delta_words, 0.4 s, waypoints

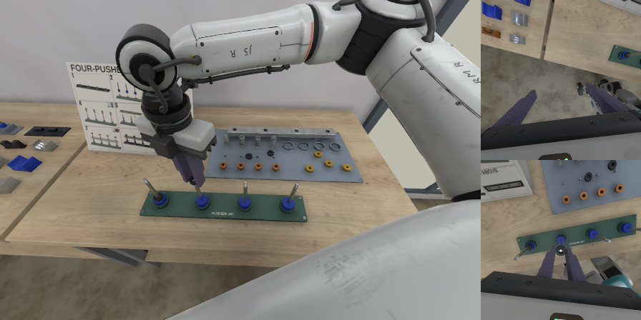R -111 340 229, 0 100 0, 93 0 -38, 24. L -526 223 74, 0 100 0, 94 0 34, 128. Base. Head -20 50. Camera 479, 0 77 64, 100 0 0

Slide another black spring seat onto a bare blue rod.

R down 35 tipaway 0 close 24 L right 0 B500500500 E501500
